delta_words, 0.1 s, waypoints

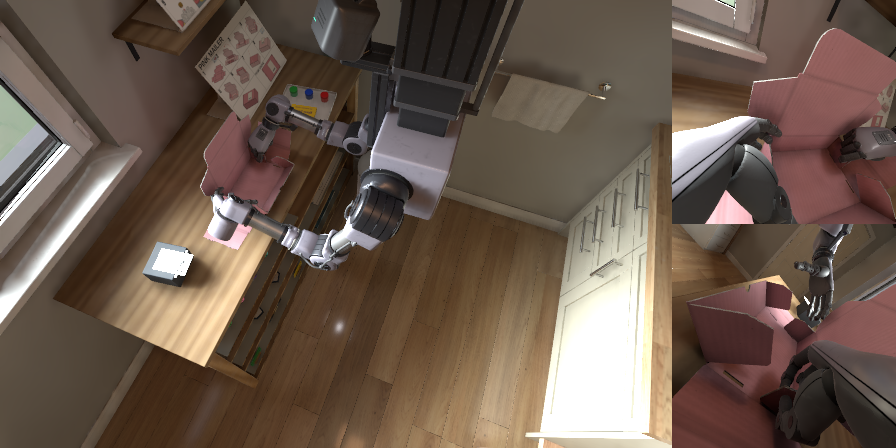R -317 1253 961, -27 96 3, -46 -11 -88, 0, tips 14 40 109, 21 53 108, 5 46 60, -12 42 56, -28 40 51. L -359 1168 728, 44 60 66, 89 -20 -41, 96, tips 15 26 116, 27 -119 116, 5 -120 117, -17 -120 113, -43 -114 94. Base. Camera 1286, -2 88 47, 100 2 0

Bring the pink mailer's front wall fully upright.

R right 2 down 8 near 1 tipaway 0 open 1t503509495i499494495m500499503r500500500l500499501 L left 8 down 12 away 2 ccw 11 tipright 9t500501500i500500500m500500500r500500500l500500500 B500500500
